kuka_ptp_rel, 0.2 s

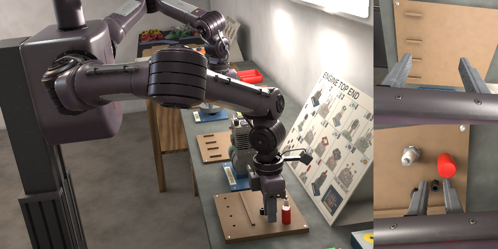R joints 105 45 -127 99 -62 7 -38, 484 -253 24, 0 0 -100, 1 -100 0, 21. L joints 125 49 -131 112 -70 15 58, 454 254 129, 0 0 -100, 100 1 0, 69. Torso joints 752. Base. Camera 278 -1108 630, 3 93 -38, 99 -8 -11

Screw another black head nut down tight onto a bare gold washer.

R: PTP_REL {A1 -0.01, A2 0.46, A3 0.01, A4 0.26, A5 0.36, A6 -0.15, A7 -0.23}
R: GRIP(0.5)
